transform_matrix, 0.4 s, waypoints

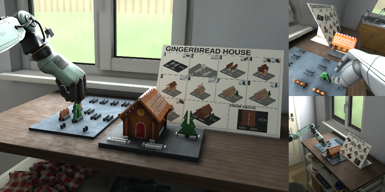R 572 -38 103, 37 14 -92, -2 -99 -16, 5, tips 19 39 148, 21 74 150, 8 52 89, -13 48 79. Base. Camera -195 -501 351, 93 27 -26, 28 -96 2
matrix: 0.930 -0.017 0.367 0.572 -0.074 -0.987 0.142 -0.038 0.360 -0.159 -0.919 0.103; gripper: 0.005; thumb: 0.019 0.039 0.148; index: 0.021 0.074 0.150; middle: 0.008 0.052 0.089; ring: -0.013 0.048 0.079
base: 0.000 0.000 0.000

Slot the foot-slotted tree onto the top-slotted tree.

matrix: 0.928 -0.052 0.370 0.573 -0.111 -0.984 0.140 -0.030 0.357 -0.171 -0.918 0.098; gripper: 0.006; thumb: 0.019 0.040 0.148
